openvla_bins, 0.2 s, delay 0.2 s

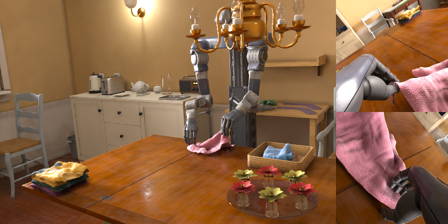R 157 182 2032, 6 99 14, -18 15 -97, 43, tips 15 19 124, 21 78 125, 4 75 125, -13 75 122, -28 77 110. L 298 109 1806, -26 95 19, 76 8 65, 0, tips 15 -41 125, 22 -54 127, 4 -49 125, -12 -47 122, -28 -49 109. Base. Camera 1362, -7 -98 -19

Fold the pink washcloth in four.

128 128 128 128 128 128 2 130 149 120 128 116 125 128 122 126 128 128 128 128 128 128 128 128 128 128 128 128 0 128 128 128 128 128 128 128 128 128 128 128 128 128 128 128 128 128 128
